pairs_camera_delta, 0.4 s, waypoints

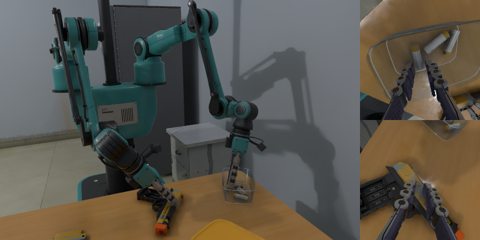R -32 237 795, 57 66 48, 46 22 -86, 18. L 182 218 914, -20 98 5, -8 4 -100, 23. Camera 483, -3 -97 -26

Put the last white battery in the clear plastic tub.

R: position x=+1 y=-2 z=-1 rotation rx=-0.6 ry=+0.0 rz=+0.2 grip=+1 | L: position x=-1 y=-13 z=-4 rotation rx=+0.0 ry=-0.1 rz=+0.2 grip=-4
